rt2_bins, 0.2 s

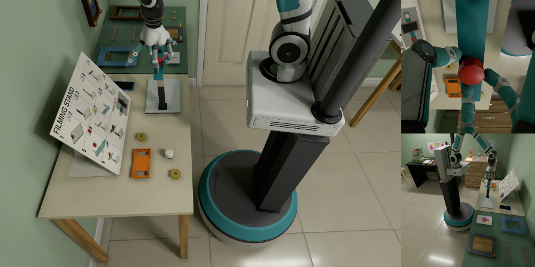R 511 -76 1029, 0 0 -100, -72 70 0, 38, tips 0 -27 147, 112 -37 130, 16 22 146, -17 21 146, -111 -36 131. Base. Camera 281 753 1647, 3 -62 -78, -99 -11 5

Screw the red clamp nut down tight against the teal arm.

0 128 129 127 128 128 173 193 128 128 128 128 128 128 128 128 128 128 128 129 128 128 128 128 128 128
